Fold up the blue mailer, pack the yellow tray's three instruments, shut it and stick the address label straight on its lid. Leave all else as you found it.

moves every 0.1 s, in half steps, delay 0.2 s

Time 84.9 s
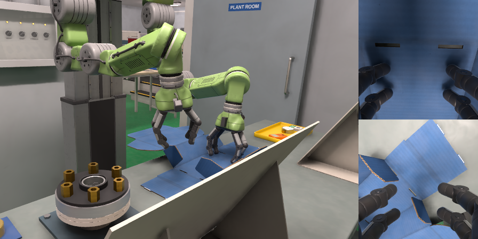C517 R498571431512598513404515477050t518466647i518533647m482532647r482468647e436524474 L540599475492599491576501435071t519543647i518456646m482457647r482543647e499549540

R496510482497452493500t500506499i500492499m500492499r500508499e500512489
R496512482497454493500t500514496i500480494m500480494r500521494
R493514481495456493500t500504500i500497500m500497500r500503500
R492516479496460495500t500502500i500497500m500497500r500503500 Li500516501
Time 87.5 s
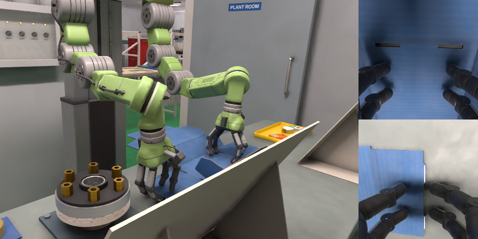C517 R489599414512598516437520425029t518477646i518522646m482522646r482478646e435533464 L539599475492599491576501435071t519543647i518457647m482457647r482543647e499549540

R506504504m500502500
R512506510i500502501m500502501
R517506517m500501500
R518506519 Li500516501
R517502517
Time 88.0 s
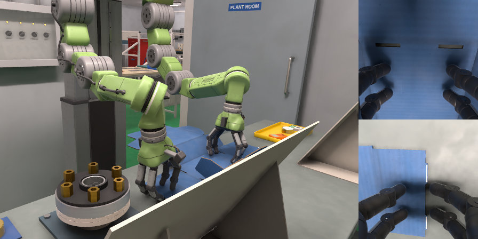C517 R490599415513598516437520425029t518477646i518522646m482523646r482478646e435533465 L539599475492599491576501435071t519543647i518457647m482457647r482543647e499549540

R513496512
R512490508 Li500516501
R511484507i500495499m500496500
R512476510i500494499m500494500 Lt500496499
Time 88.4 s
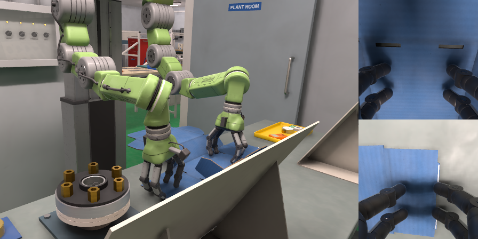C517 R492598417512598515437520425035t518477646i518528648m482527647r482478646e436533467 L539599475492599491576501435071t519543647i518457646m482457647r482543647e499549540

R516470513i500492498m500492499
R520468520i500490498m500490498
R528466528i500488497m500488498 Lt500495500
R532468533i500486497m500486497
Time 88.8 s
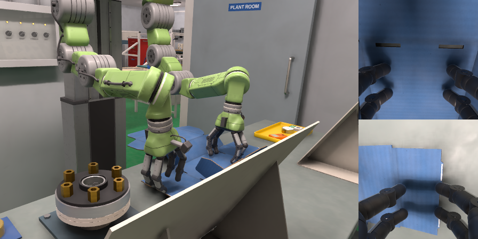C517 R493593419512598515437519425037t518477646i518530648m482530648r482478646e436532467 L539599475492599492576501435071t519543646i518457646m482457647r482543647e499549540

R532476535i500484496m500484497
R522488524i500482495m500483496 Lt500495501
R506496504i500482495m500483496
R487508483m500487497 Li500515502
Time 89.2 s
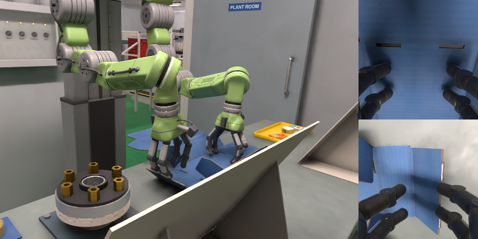C517 R497585423512598514437518425037t518477646i518530648m482530648r482478646e437529469 L539599475492599492576501435070t519543646i518457646m482457647r482543647e499549540

R474516465i500496499m500494499
R469526458i500506502m500505502 Lt500496500
R473542461i500509503m500509502
R482554475m500508502
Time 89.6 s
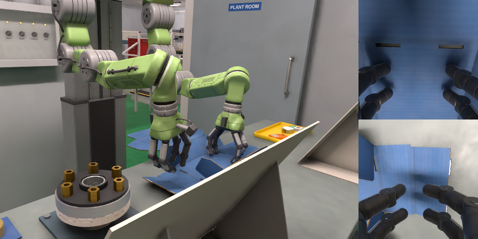C517 R495585420512598516437520425020t518477646i518513643m482513644r482477646e437528468 L540599475492599491577501436070t518542647i518457646m482457647r482543647e499549540

R496554489m500505501
R504540499i500502501 Lt500497500
hold
hold
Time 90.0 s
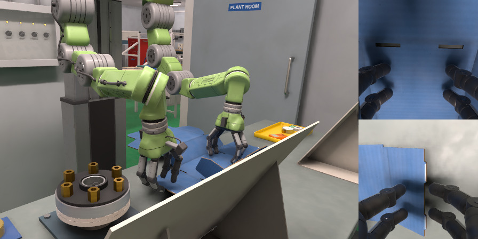C517 R490595415512598517438521425029t518477646i518522646m482522646r482477646e436532465 L540599475492599491577501436070t518542647i518457646m482457647r482543647e499549540

hold
hold
R515504512 Lt500498501
R525502521500498500500
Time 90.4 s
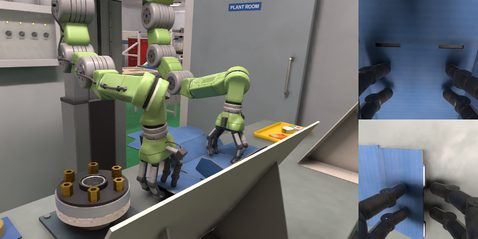C517 R490597415513598516437520425030t518477646i518523647m482523646r482477646e435533465 L540599475492599491577501436070t518542646i518457646m482457647r482543647e499549540

R528494524
R524484519i500499500 Lt500498500
R518480515t500504499i500494498m500494499r500505499
R512478508t500507498i500488496m500489497r500510497
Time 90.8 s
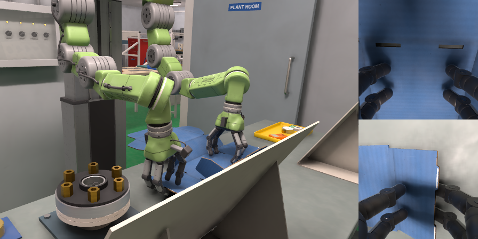C517 R494596418513598516438520424030t518477646i518523647m482523646r482477646e436533467 L539599475492599491577500436070t518542647i518457646m482457647r482543647e499549540

R511480507t500510497i500484495m500485495r500515495 Lt500498500
R511486507t500505498i500491497m500492497r500508497
R511490507t500504499i500493498m500494498r500506498
R511492507t500499500i500499500m500500501r500499501
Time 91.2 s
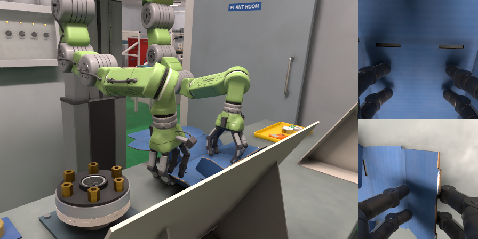C517 R496592421513598516438520424014t518484645i518514644m482514644r482487644e437532468 L539599475492599491577501436070t518542647i518457646m482457647r482543647e499549540

R508494505t500501500i500496499m500497499r500502500 Lt500499500
R507496502502500499500t500499501i500499500m500501500r500498501
Rt500501499i500496498m500497498r500502499
R504500499504500499500t500499500i500500499m500501500r500498500
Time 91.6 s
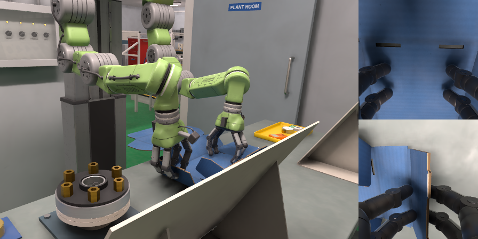C517 R497590422513598516438520424008t518486644i518511643m482511643r482490643e437531468 L539599475492599491577501436070t518543646i518457646m482457647r482543647e499549540

R504502499505500496500t500501499i500497498m500497499r500502499
R504502499505500496500t500499501i500500501m500501501r500498501 Lt501499501
Rt500501500i500497499m500497499r500502500
R504500499502500499500t500502499i500495498m500496498r500502499 Li500515502
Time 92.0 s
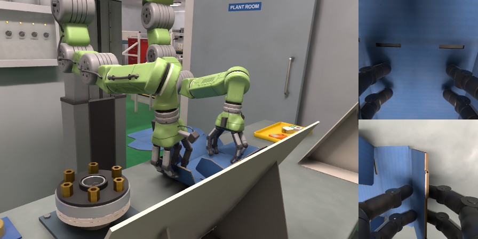C517 R497589423514597518438523425008t518487643i518510643m482511643r482490642e437531468 L539599475492599491577501436070t518543646i518457646m482457647r482543647e499549540

R505492502499500503500t500507499i500491497m500491498r500507498
R511482507496500506500t500506499
R518470515489500511500t500505499i500492498m500493498r500507498
R523460521481500513500i500492497m500493497r500508497 Lt500499500
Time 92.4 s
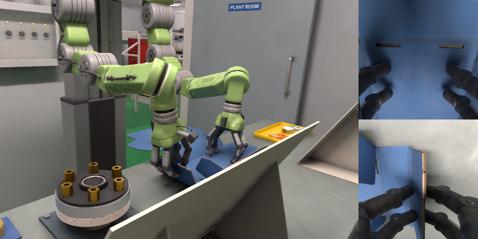C517 R497588423515597519439524425003t518489643i518508642m482508642r482492642e437530468 L539599475492599491576501435070t519543647i518457646m482457647r482543647e499549540

R528458528480500516500
R531462531481500518500
R534466534483500517500
R535470536482498515500
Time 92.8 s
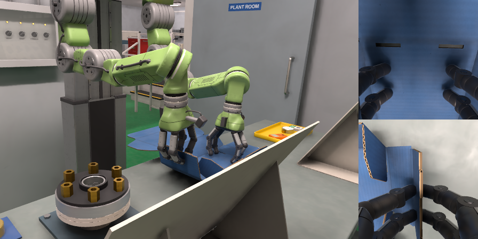C517 R501581427507599509437511423000t518491643i518507643m482507643r482492643e440527472 L539599475492599491576501435070t519543647i518457646m482457647r482543647e499549540

R535474538482498515500i500493497 Lt500500501
R536480540484498514500r500509496
R535484538485500512500
R532488533487500511500
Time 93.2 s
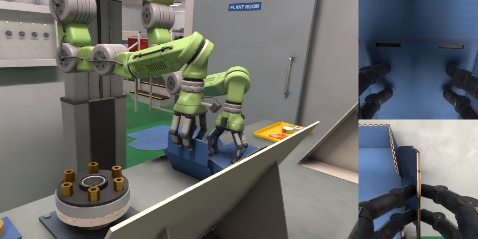C517 R507575434496600496437494423000t518491643i518507643m482506643r482491643e445523477 L539599475492599491576501436070t518542647i518457647m482457647r482543647e499549540

R521492522
Lt500501500
R504500500500500500500 Li500515501
hold
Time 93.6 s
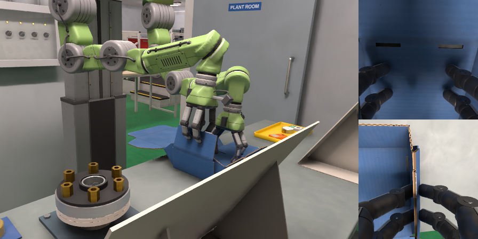C517 R512572440489598487438482424000t518491643i518507643m482506643r482491644e450521480 L540598475492599491577501436070t518542647i518457647m482457647r482543647e499549540

R502498499
hold
Rt500503499
Rt500506498i500489495m500491496r500513494
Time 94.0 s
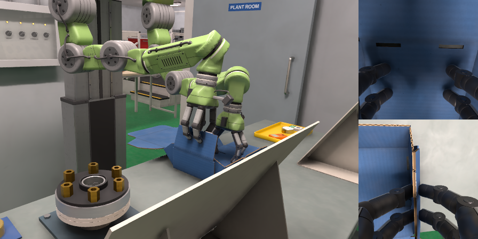C517 R512573441489598486438482424000t518491643i518507643m482506643r482491644e450521481 L539598475492599491577501436070t518543646i518457646m482457647r482543647e499549540

Rt500513494i500480489m500482490r500522488
R501500497t500511495i500482490m500483491r500520489
R501500497502500499500t500506497i500487494m500489495r500514493
R501502497t500503498i500492496m500494497r500509496 Lt501501501
R501502497504500499500t500501499i500497499m500498499r500503499
R500500496t500500499i500500499m500500499r500500499
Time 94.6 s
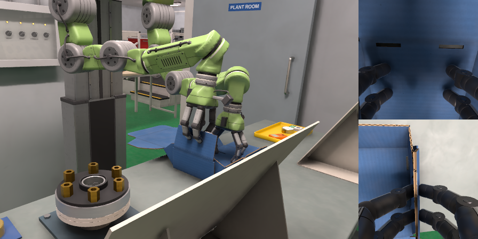C517 R512573440489598487438483424000t518492644i518506643m482506643r482492643e450521480 L539599475492599491577501436070t518543646i518457646m482457647r482543647e499549540

Rt500499500i500501500m500501500r500499500
R500500496502498499500t500501500m500499500r500500499 Li500514502
Rt500499500m500500499 Lt500501500
R500502496502500499500t500498500i500502500m500502500r500498500
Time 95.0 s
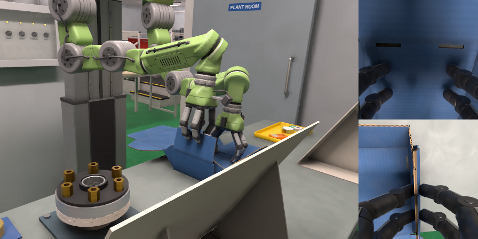C517 R512572440490599488437484424002t518491643i518508644m482508643r482490644e450521480 L539599475492599491576500436070t519543647i518457646m482457647r482543647e499549540

R500496494505500496500t500489501i500512501m500512501r500489501
R497488491510500492500t500495502i500509502m500508502r500493502
R490468480519500487500t500491502i500511502m500510502r500490502 Li500513502
R483450472528500479500t500492502i500508502m500508502r500492502
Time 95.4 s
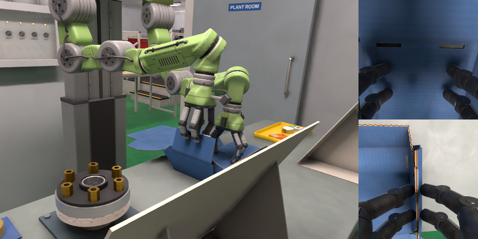C517 R511572439492599490438487423009t518487644i518512644m482512644r482487644e449521479 L539599475492599491577501436070t519543646i518458646m482457647r482543647e499549540

R482446468530500476500i500506501m500507501
R483456472527500479500
R491474482517500487500t500498500i500502500r500498500
Lt500500501i500512503
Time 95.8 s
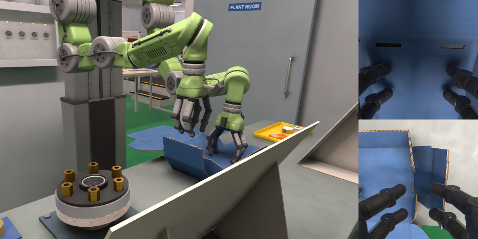C517 R508563435505600506437508422031t518476647i518524647m482523646r482477646e444518474 L539599475492599491577501436070t518543646i518458646m482457647r482543647e499549540

hold
hold
hold
Li500512502
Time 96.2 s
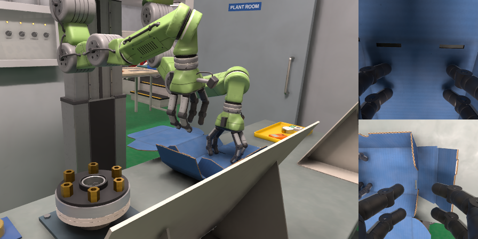C517 R506559434511598513438517423035t518475647i518525647m482525646r482475646e442517472 L539599475492599491577501436070t518543647i518458647m482457647r482543647e499549540

hold
R506504498 Li500511502
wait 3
R506504504501512504500t500497500i500503500m500503500r500497500 Lt500500499
R511506511502526506500
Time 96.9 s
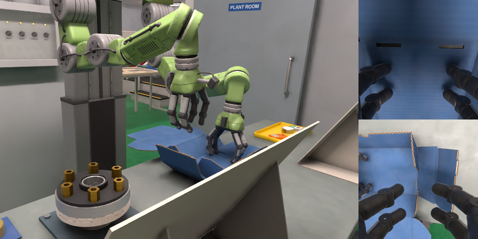C517 R507560434511599513438517423035t518475647i518525647m482525646r482475646e443517472 L539599475492599491577501436070t518543647i518457647m482457647r482543647e499549540

R514510516502536506500t500495500i500505500m500505500r500495500e503508509 Li500510502
R516510520504542505500t500498500i500502500r500497500e500508511 Li500510502
R517508522504546505500t500495500i500505500m500506500r500495500e502510510 Lt500500501
R517508522503546507500t500498500i500503500m500503500r500497500e505516509 Le488522519
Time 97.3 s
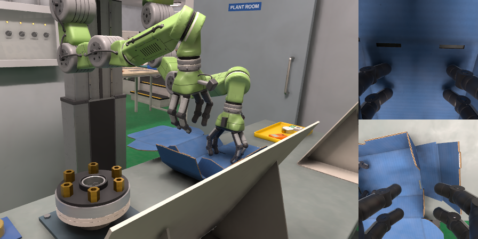C517 R508561436510599513424516437043t518470647i518529647m482529646r482471646e443518473 L539599475491599492577502436070t518543646i518457646m482457647r482543647e499548540

R517510522503546507500t500495500i500506500m500505500r500494500
R517510522505546507500t500498500i500503500m500502500r500497500 Li500510502
R517512522505546507500t500494500i500506500m500506500r500494500
R516512520505546507500t500498500i500502500m500503500r500498500
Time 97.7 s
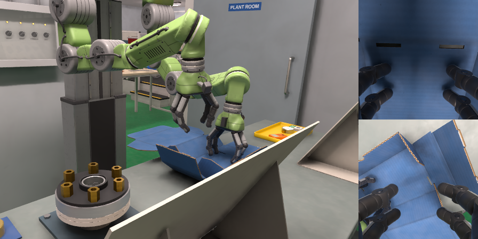C517 R511562441510599511407513466052t518466647i518534647m482534646r482466646e444521475 L539599475492599491577501436070t518543646i518457646m482457647r482543647e499549540

R517514517503546507500t500494500i500506500m500506500r500494500
R516516515503546507500t500498500i500503500m500503500r500497500
R517522517505550507500t500495500i500505500m500505500r500494500 Li500509502
R520532518505558507500r500496500 Lt501500501
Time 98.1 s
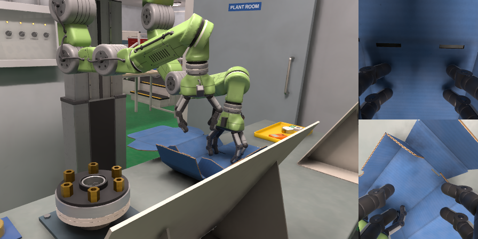C517 R513564445509599511400509498062t518461647i518539647m482539646r482461647e445524477 L539599475492599491577501436070t518543646i518457646m482457647r482543647e499549540

R525556514505572509500i500503500
R528578511507580508500
R522592507507564506500 Lt500500501
R513596501503540503500
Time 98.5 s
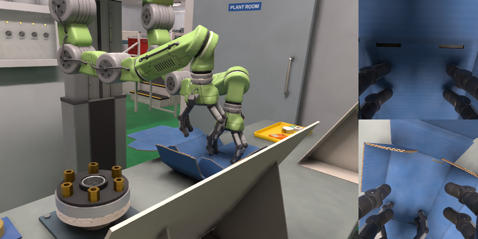C517 R517573449508599510410503543069t518458647i518542647m482542646r482457647e448530478 L539599475492599491576500436070t519543647i518457646m482457647r482543647e499549540

R506592500501516502500
R504586499500504500500
R504568499
R503552497
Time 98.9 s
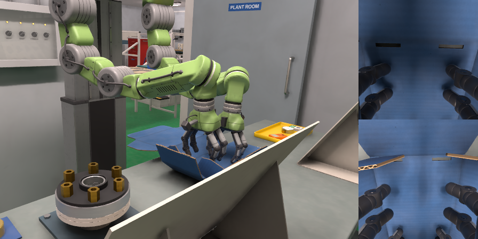C517 R519591450508599511423499564069t518457647i518543647m482542646r482457646e448541478 L539599475492599491577500436070t519543647i518457646m482457647r482543647e499549540

R503540497 Lt500501500
R502536499 L498534505
R498538501 L500520506
Rt500498500 L504500505i500507503
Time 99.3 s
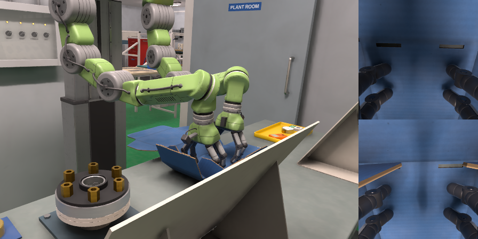C517 R520599450508599510423500564070t518459646i518545646m482542646r482457646e448545479 L539599475492599491577500436070t518544647i518458646m482457647r482543647e499549540

Rt500498501i500497502 L507478502t500498500i500504502
Rt500496501 L506454500496498500500i500502501
Ri500494503 L504424499i500495499
Rt500493501i500492503 L502408499i500493498
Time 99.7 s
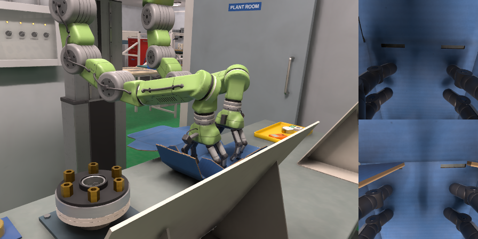C517 R520599449508599509423500564071t518461646i518548645m482542646r482457646e448545479 L539596476491599490577500436063t518544647i518464649m482457647r482543647e499549541

Rt500492502i500491503 L509408497
Rt500492502i500491503 L518426496501494502500i500496499
Rt500492502i500491503 L537450495501464504500
Ri500491503 L554468495500430506500
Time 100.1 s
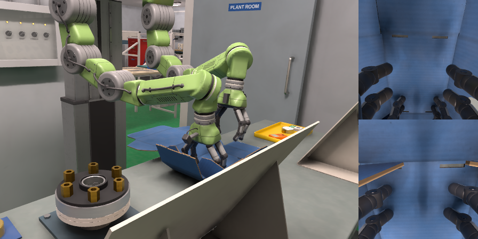C517 R520599449507599509423500564070t518460646i518546646m482542646r482457646e448545479 L540578476492599488577499437069t518543647i518458647m482457647r482543647e500543540

Rt500492501i500491503e488512502 L568486494501410508500e534492489
Rt500491500i500490502 L577494495500406506500
Ri500490502 L579498494500406506500
L579498494500406504500
